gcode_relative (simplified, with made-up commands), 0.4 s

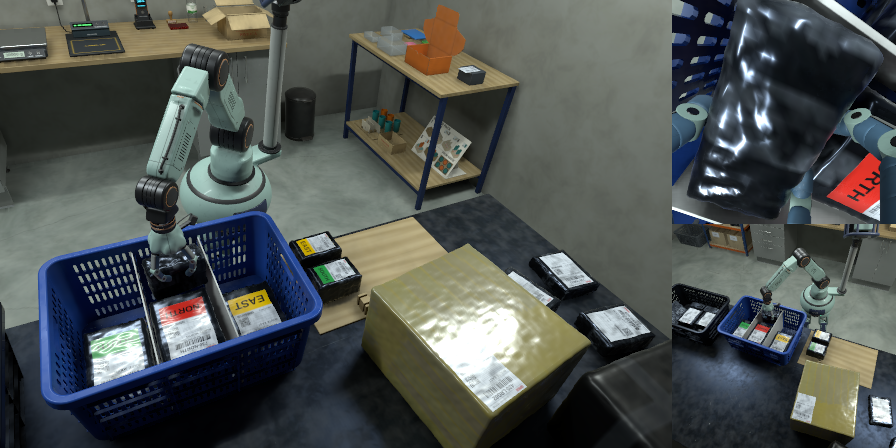R 279 -408 199, -1 0 -100, 95 -30 -1, 76, tips 0 -63 145, 36 23 147, -16 28 143. Base. Camera 1164 -757 1104, -52 58 -63, 70 71 8

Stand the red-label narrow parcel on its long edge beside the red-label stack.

G91 G1 X-1.0 Y1.0 Z-75.1 A0.1 B0.0 C0.5 S60.9
